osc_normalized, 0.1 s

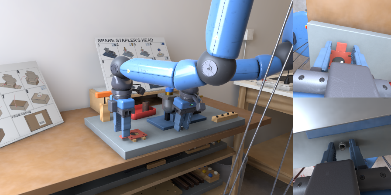R 372 92 47, 20 -1 -98, -3 -100 0, 32. L 418 333 67, 0 0 -100, 100 -3 0, 46. Base. Camera -310 746 419, 79 -56 -27, -57 -82 2

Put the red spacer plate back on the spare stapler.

[0.000, 0.000, 0.000, 0.000, 0.000, 0.000, 1.00, 0.000, 0.000, 0.000, 0.000, 0.000, 0.000, 0.03, 0.000, 0.000, 0.000]
